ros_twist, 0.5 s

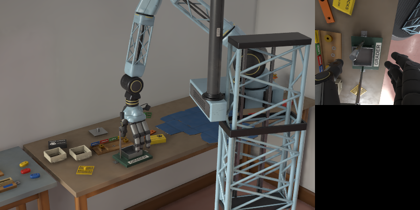R 237 485 103, 0 1 -100, -90 -43 -1, 121, tips 0 -82 177, 30 76 181, 0 62 183, -30 76 181. Base. Camera -1707 788 1078, 90 -20 -38, -21 -98 0

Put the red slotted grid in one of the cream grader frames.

twist: {linear: {x: 0.000, y: 0.000, z: 0.000}, angular: {x: 0.00, y: 0.00, z: 0.00}}
gripper: {position: 0.152}
thumb: {thumb_x: 0.000, thumb_y: -0.011, thumb_z: -0.002}
index: {index_x: 0.000, index_y: 0.041, index_z: -0.028}
middle: {middle_x: 0.000, middle_y: 0.026, middle_z: -0.007}
ring: {ring_x: 0.000, ring_y: 0.039, ring_z: -0.028}
cmd_vel: {linear: {x: 0.000, y: 0.000}, angular: {z: 0.000}}
